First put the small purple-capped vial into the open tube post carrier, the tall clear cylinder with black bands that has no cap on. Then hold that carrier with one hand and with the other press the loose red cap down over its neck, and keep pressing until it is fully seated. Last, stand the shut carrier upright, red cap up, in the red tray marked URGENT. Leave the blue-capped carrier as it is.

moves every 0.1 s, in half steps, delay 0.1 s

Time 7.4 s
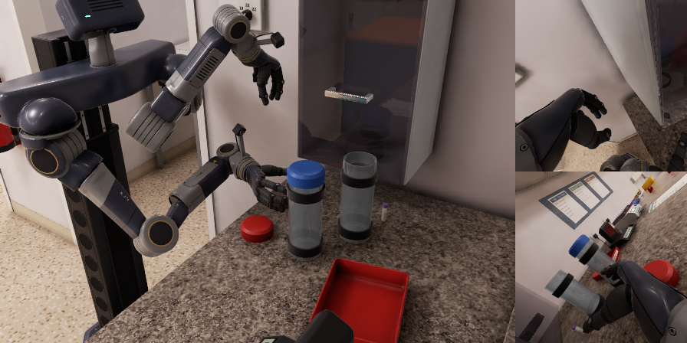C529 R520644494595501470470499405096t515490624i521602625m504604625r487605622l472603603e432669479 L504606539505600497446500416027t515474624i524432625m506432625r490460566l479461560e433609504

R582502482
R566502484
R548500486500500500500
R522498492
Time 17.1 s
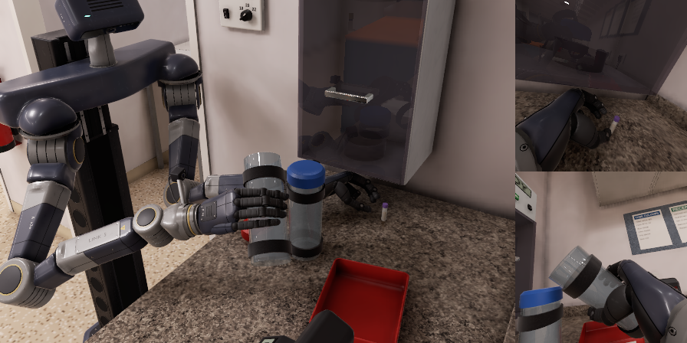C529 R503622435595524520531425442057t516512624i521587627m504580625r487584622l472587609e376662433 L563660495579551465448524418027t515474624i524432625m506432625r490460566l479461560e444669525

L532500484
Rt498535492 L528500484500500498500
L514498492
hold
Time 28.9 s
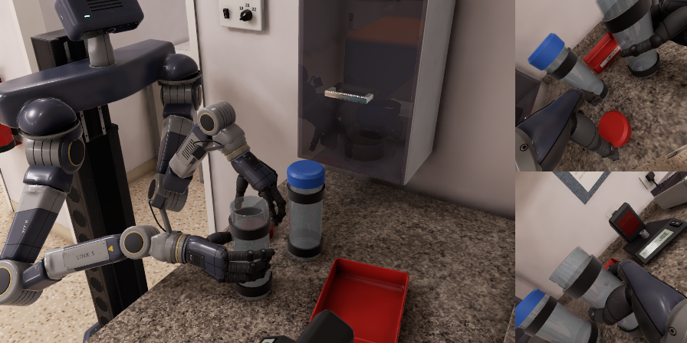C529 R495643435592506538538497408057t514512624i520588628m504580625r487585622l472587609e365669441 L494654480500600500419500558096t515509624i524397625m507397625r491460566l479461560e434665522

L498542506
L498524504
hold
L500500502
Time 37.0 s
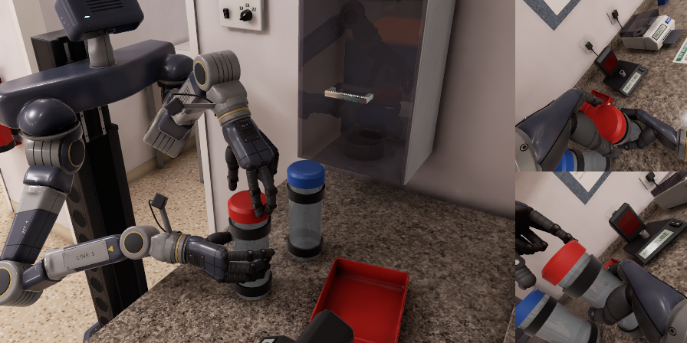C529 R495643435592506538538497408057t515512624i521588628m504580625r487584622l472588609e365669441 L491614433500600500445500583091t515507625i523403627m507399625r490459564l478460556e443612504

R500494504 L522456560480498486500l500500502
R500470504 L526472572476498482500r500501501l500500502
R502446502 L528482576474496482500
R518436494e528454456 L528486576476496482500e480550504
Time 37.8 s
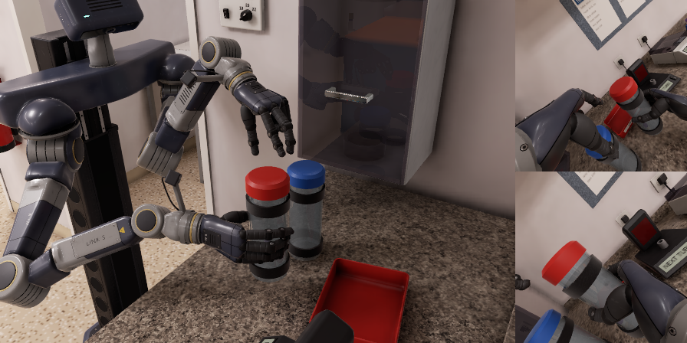C529 R506629431592507538539497408057t515512624i521588628m504580625r487584622l472587609e375658430 L502602458523592469445538574091t515507625i523404627m507399625r490460566l478461559e437627504

R588496468 L502498510498500498500
R588498468
R588500468
R584498470
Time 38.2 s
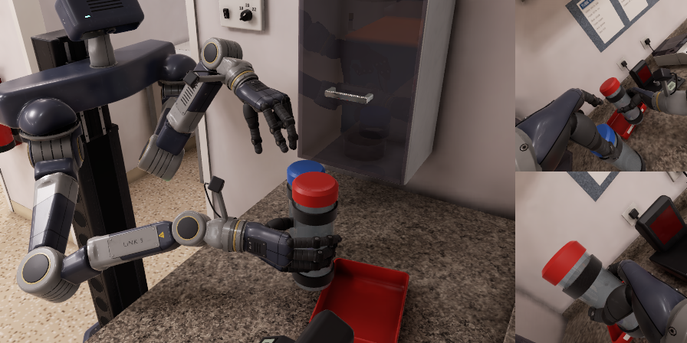C529 R526628423592506538538497408057t515512624i521588628m504580625r487584622l472587609e393652427 L503602459524591467446541574091t515507625i523404627m507399625r490460566l478461559e436629505

R576498474e572464506
R562498478e560468508
R544500484e546474508
R522498492e526486506
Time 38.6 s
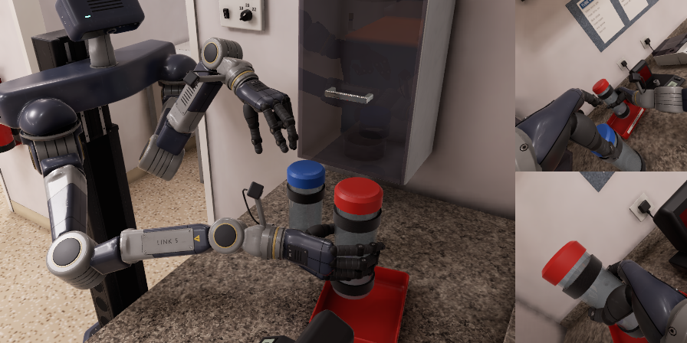C529 R542628418592505538538497408057t515512624i521588628m504580625r487584622l472587609e408644428 L503602459524591467446541574091t515507624i523404627m507399625r490460566l478461559e436629505

Re510496504
R498498500e504500502
R498500502500502500500t500535492i500495500m501482496r500495500l502496501e502498500
hold
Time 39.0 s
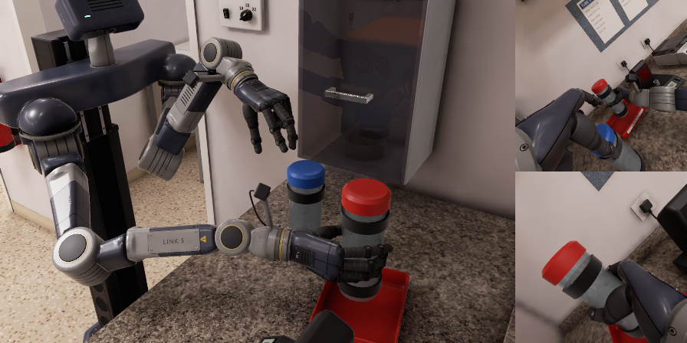C529 R544628416593505538538497407057t515512624i521588628m504580625r487584622l472587609e411643429 L503602459524591467446541574091t515507624i523404627m507399625r490460566l478461559e436629505

hold
R500518504498500500500
R500540504
R500552504
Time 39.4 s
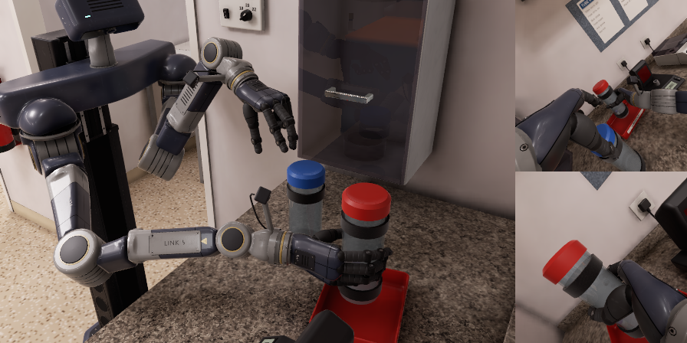C529 R544632416593506537537496407056t516513624i520588627m504580626r487584622l472588609e411644430 L503602459524591467446541574091t515507624i523404627m507399625r490460566l478461559e436629505

R500548504
R498536504
R498522504
hold
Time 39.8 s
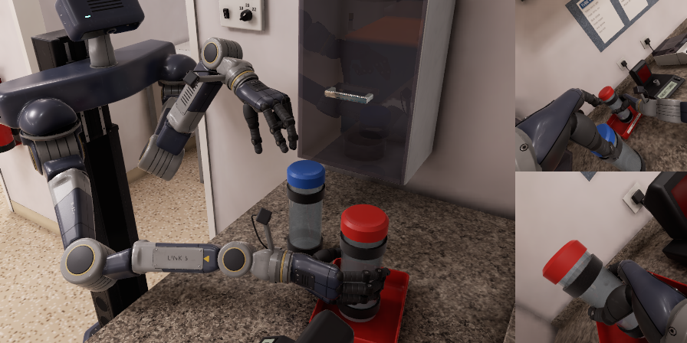C529 R544641416593506537537496407056t516513624i520588627m504580626r487584622l472588609e411652434 L503602459524591467446541574091t515507624i523404627m507399625r490460566l478461559e436629505

R500500504
hold
Rt498534493r501495500
R498500504t498526496i500496501m501486497r501496500l501497501
Rt499509499i500499500m500495499r500499500l500499500
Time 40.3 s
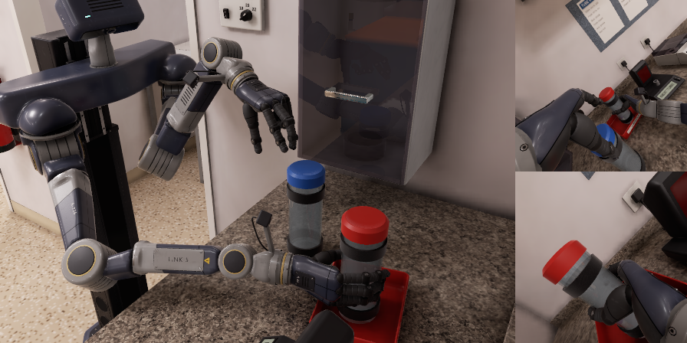C529 R544642417593506537537496407056t516513624i520588627m504580626r487584622l472588609e412653434 L503602459524591467446541574091t515507624i523403627m507399625r490460566l478461559e436629505

Rt500499500i500501500m500501500r500501500l500501500
Rt500499500i500502500m500502500r499502500l501499500
Rt500498500i500503501m500503500r500503500l501500500
Rt500497500i500501501m500504500r500504500l500503499
Rt499485500i500510498m500516499r500511500l500510496
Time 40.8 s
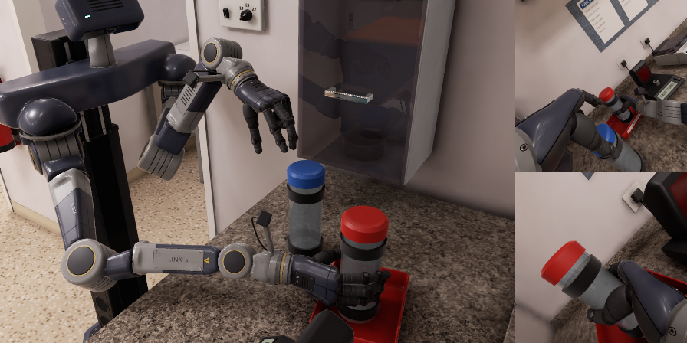C529 R544642417593506537537496407062t516510624i520591627m504583626r487586622l472589609e411653434 L503602459524591467446541574091t515507624i523403627m507399625r490460566l478461559e436629505

Rt499481498i500512496m500517499r500513500l499511495
Rt499486498i501514495m500512499l500507497
Rt500496500i501506498
R496498500t500502501
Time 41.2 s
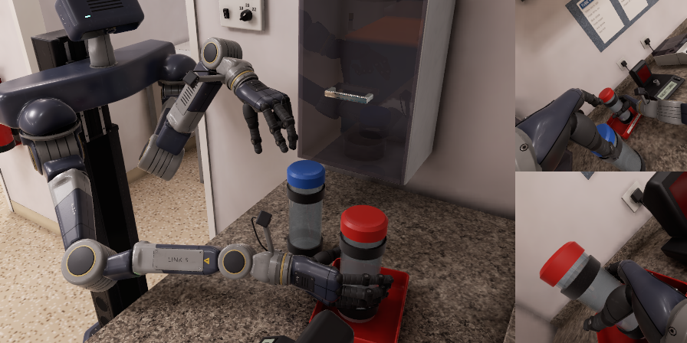C529 R544642417593506537537496407096t515491623i521605624m504600625r487600622l472600604e411653434 L503602459524591467446541574091t515507624i523403627m507399625r490460566l478461559e436629505

R478496492
R456494486i500498501
R438492480i500497501
R430488476498500500500i500495501
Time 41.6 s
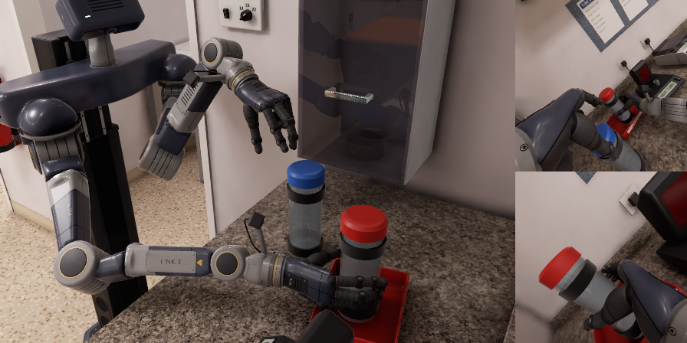C529 R540642415593506537537496407096t515493624i521606624m504600625r487601622l472601604e407653432 L503602459524591467446541574091t515507624i523403627m507399625r490460566l478461559e436629505

R430478474i500495501
R430466476
R434458478
R442456480
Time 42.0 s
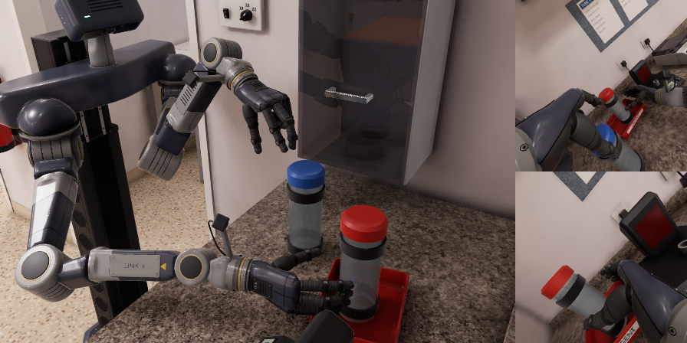C529 R524637408593506537537495407093t515493624i521600625m504600625r487601622l472601604e391649425 L503602459524591467446541574091t515507624i523403627m507399625r490460566l478461559e436629505

R456462486
R468472490e468456484
R484484496e484470490
hold
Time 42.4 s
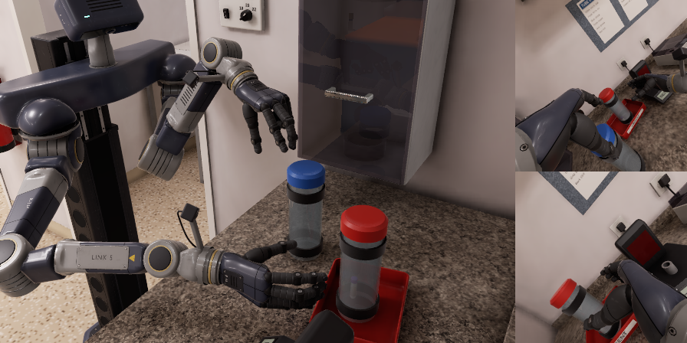C529 R514630404593506537537496407092t515493624i521600625m504600625r487601622l472601604e381639421 L503602459524591467446541574091t515507624i523403627m507399625r490460566l478461559e437629505

R500498504
hold
hold
hold
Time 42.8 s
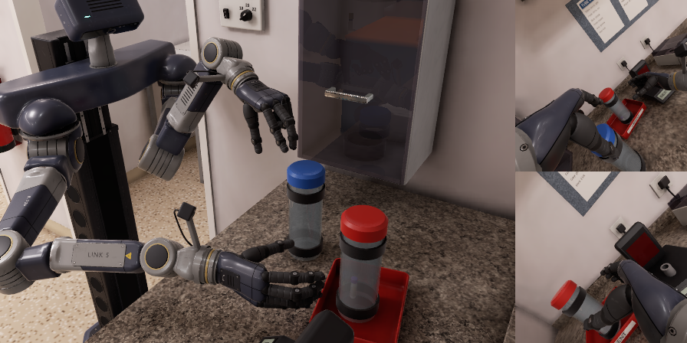C529 R513629404593506537537496407092t515493624i521600625m504600625r487601622l472601604e380638420 L503602459524591467446541574091t515507624i523403627m507399625r490460566l478461559e437629505

hold
hold
hold
hold
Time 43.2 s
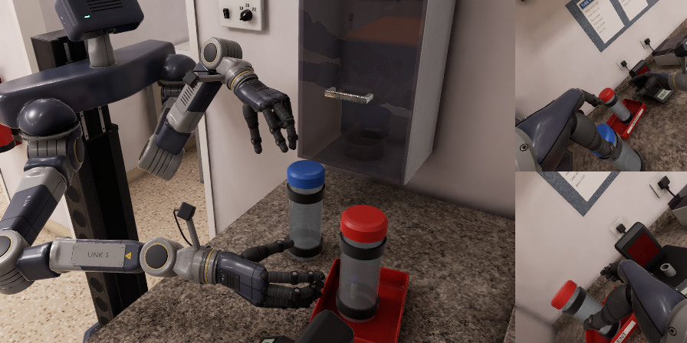C529 R513629404593506537537496407092t515493624i521600625m504600625r487601622l472601604e380638420 L503602459524591467446541574091t515507624i523403627m507399625r490460566l478461559e437629505

hold
hold
hold
hold
hold
hold
hold
hold
hold
hold
hold
hold
hold
hold
hold
hold
hold
hold
hold
hold
hold
hold
hold
hold
hold
hold
hold
hold
hold
hold
hold
hold
hold
hold
hold
hold
hold
hold
hold
hold
hold
hold
Li500498499
hold
hold
hold
Li500495498
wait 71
Li501497499
done
